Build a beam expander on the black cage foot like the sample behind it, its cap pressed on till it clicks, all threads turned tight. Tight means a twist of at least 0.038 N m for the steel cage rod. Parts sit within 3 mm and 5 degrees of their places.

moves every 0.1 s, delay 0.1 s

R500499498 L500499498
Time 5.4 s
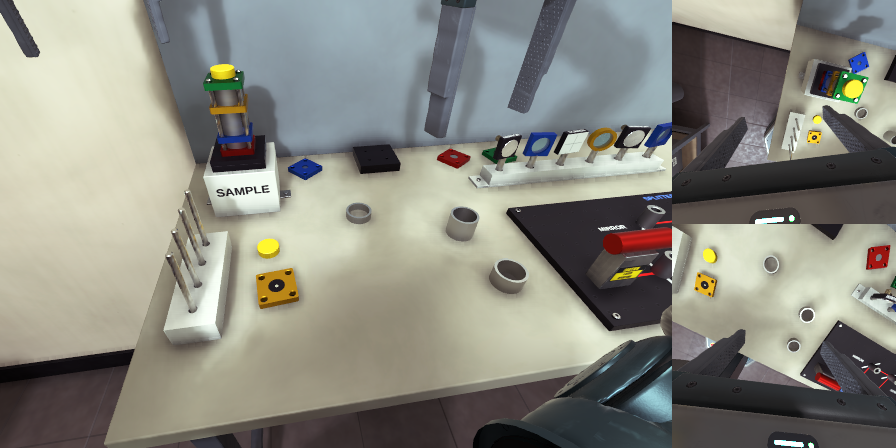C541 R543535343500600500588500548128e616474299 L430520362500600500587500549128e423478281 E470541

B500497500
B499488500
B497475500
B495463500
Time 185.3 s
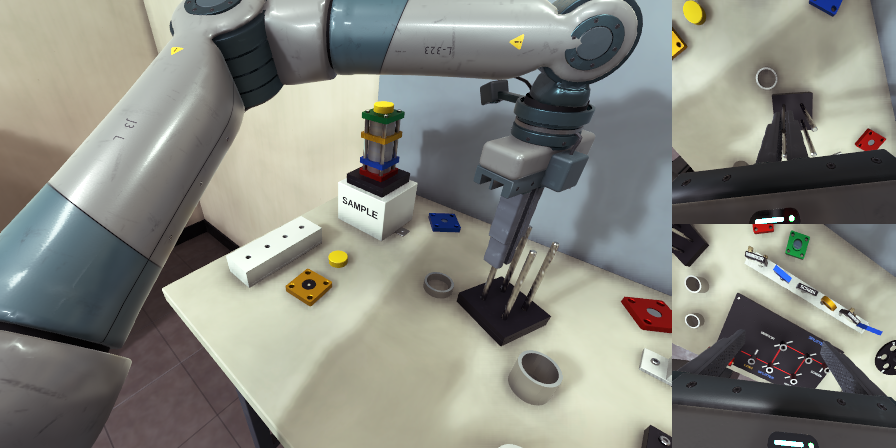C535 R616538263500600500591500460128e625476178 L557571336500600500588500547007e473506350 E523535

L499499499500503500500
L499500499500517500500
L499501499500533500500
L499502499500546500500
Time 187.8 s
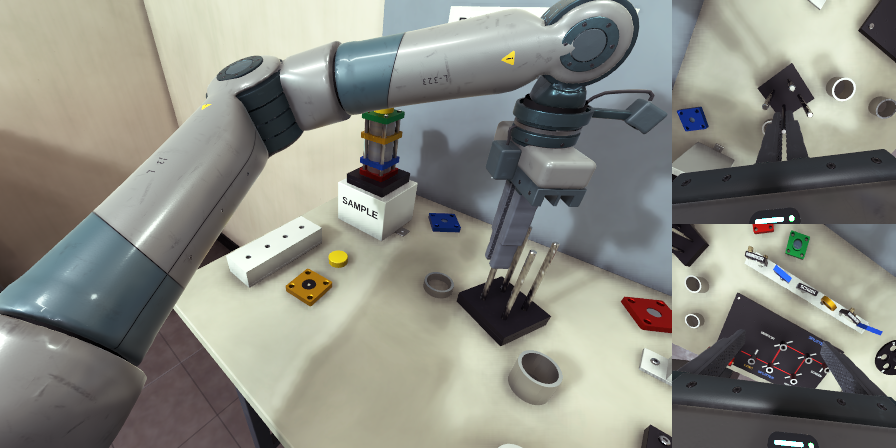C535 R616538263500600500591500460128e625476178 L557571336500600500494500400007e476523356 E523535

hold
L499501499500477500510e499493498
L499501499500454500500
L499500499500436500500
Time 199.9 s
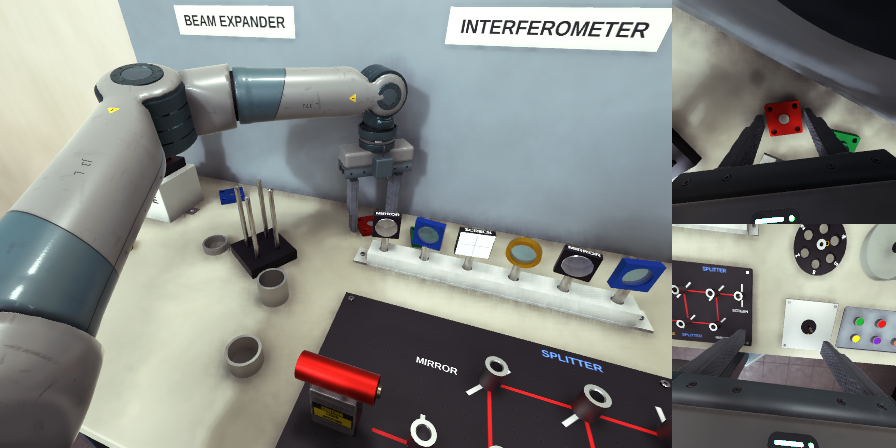C535 R616538262500600500591500460128e625476178 L520594390500600500597500525066e439526361 E523535

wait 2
L499497499
L499488499500499500500
L499476499500498500500e503486496
L500459500500496500500
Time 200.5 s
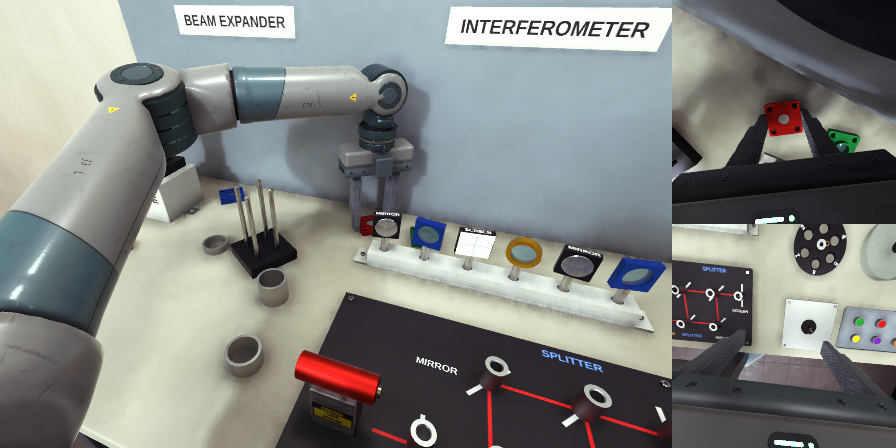C535 R616538262500600500591500460128e625476178 L520593390500600500597500525056e439525360 E523535

L500445500500494500500
L499435499500493500500
L498431499500492500500
L494430497500492500500
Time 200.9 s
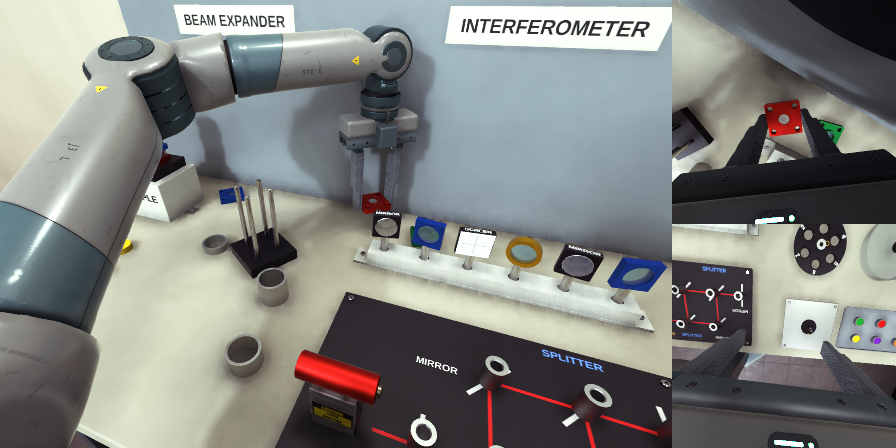C535 R616537262500600500591500460128e625476178 L520578390500600500595500530056e441517358 E523535

L487433493500491500500e500467486
L473444487500491500500
L457458481500490500500
L445474476500491500500
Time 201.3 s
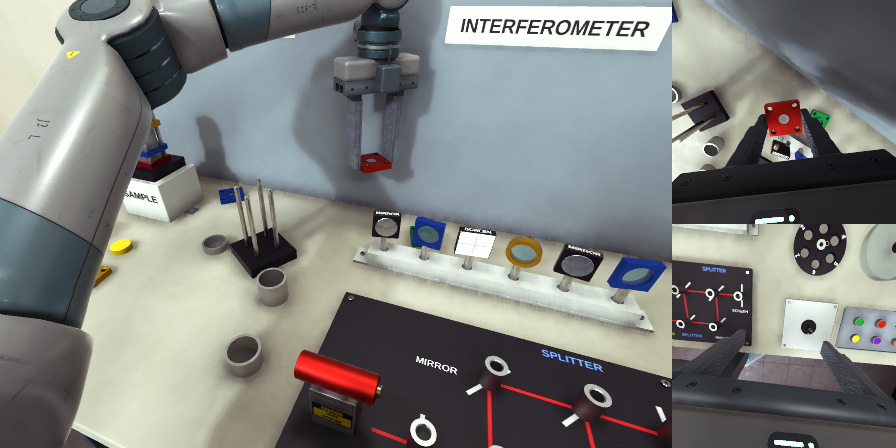C535 R616537262500600500591500460128e625476178 L516556388500600500592500540056e440507354 E523535

L438487473500491500500
L436495472500492500500
L435499471499492500500e436505483
L435500470499492500500e437507480
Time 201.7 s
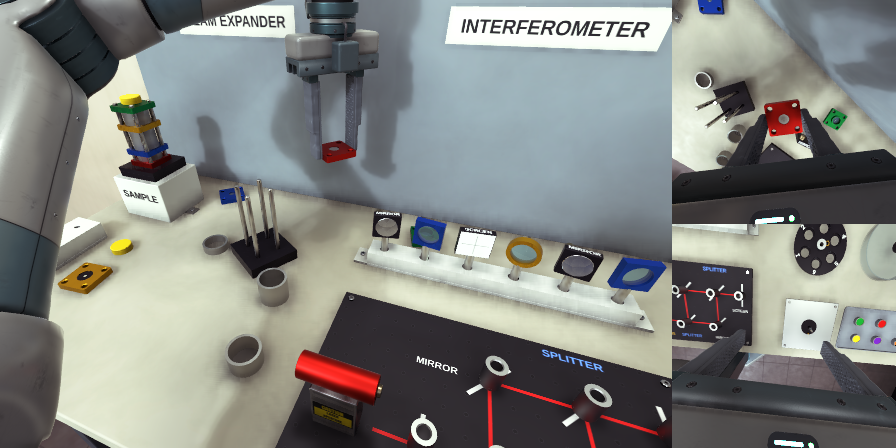C535 R616537262500600500591500460128e625476178 L498550381500600501587499549056e421504350 E523535

L435501470499492500500e439509478
L440504473499492501500
L448508476499493501500
L464514483
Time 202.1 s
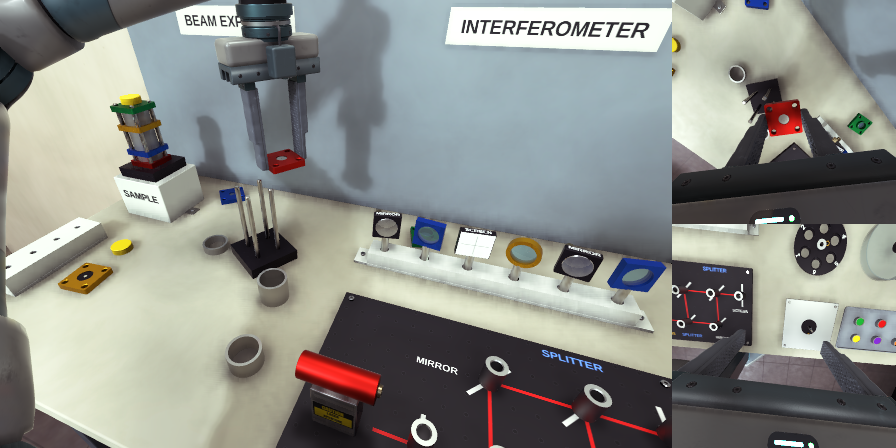C535 R616538263500600500591500460128e625476178 L477550372501600501582499557056e401507343 E523535

L478518489
L490514495
L496508498
hold
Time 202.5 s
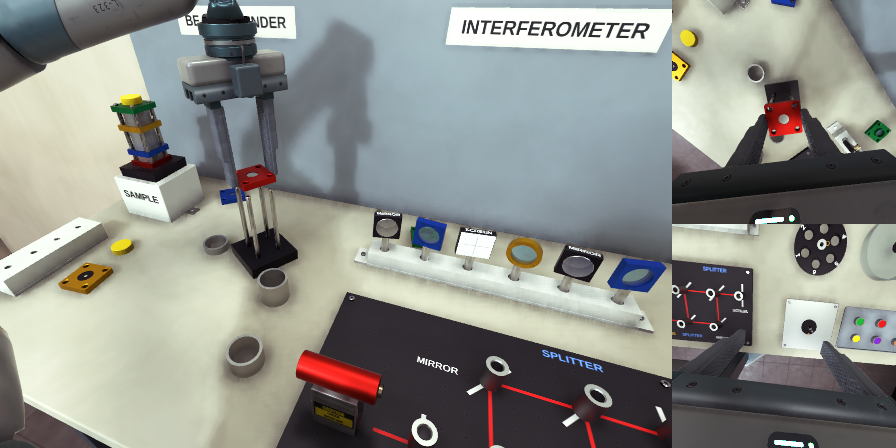C535 R616538263500600500591500460128e625476178 L468555368500600500580500560056e391512340 E523535

L500500499
hold
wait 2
L500503499
L500506498500499499500
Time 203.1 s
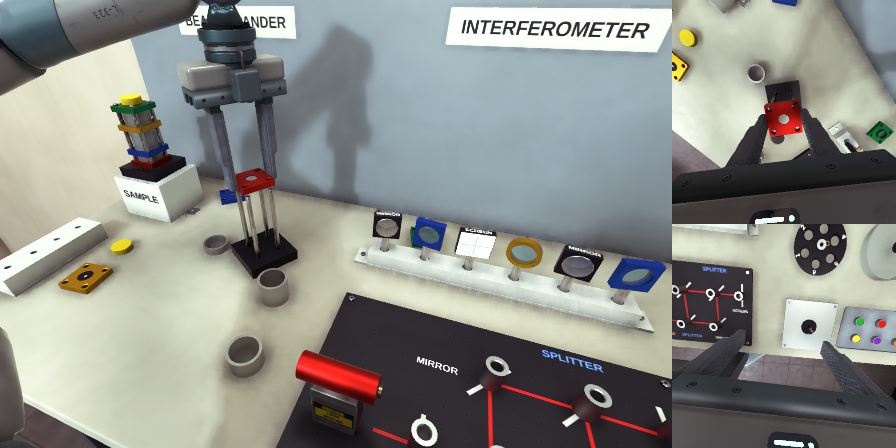C535 R616538263500600500591500460128e625476178 L468556368500600500580500560056e391513340 E523535

L500510498
L500512498
L500519499
L500527499e497510502
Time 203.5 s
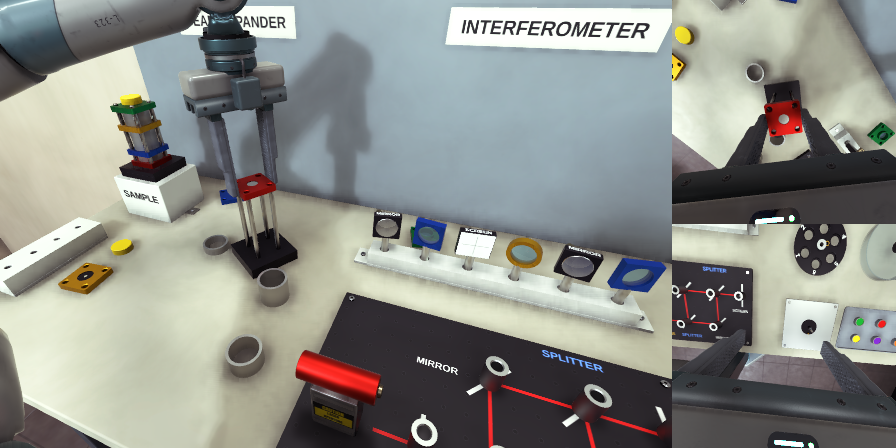C535 R616538263500600500591500460128e625476178 L468559368500600500580500560056e390514340 E523535

L500535499e495513502
L500540499e496515503
L500543499e495519504
L499545499e495520504
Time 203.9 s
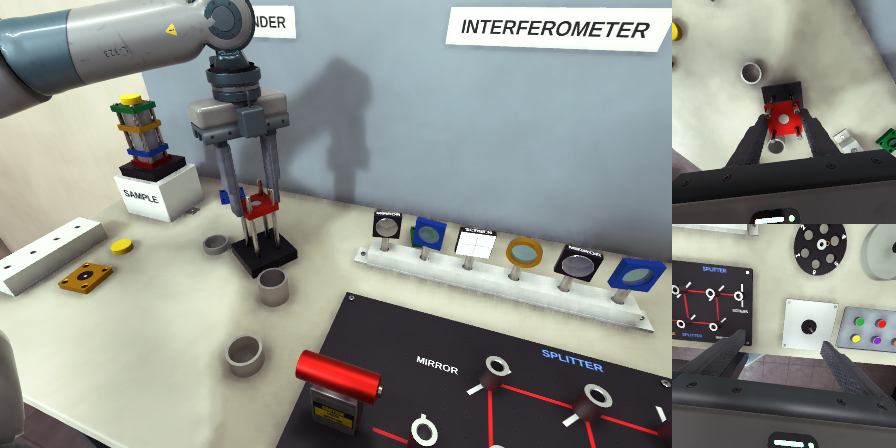C535 R616537263500600500591500460128e625476178 L468569368500600500580500561056e389518341 E523535

L499542499e497518504
L500537499e497515503
L500528499
L500519499
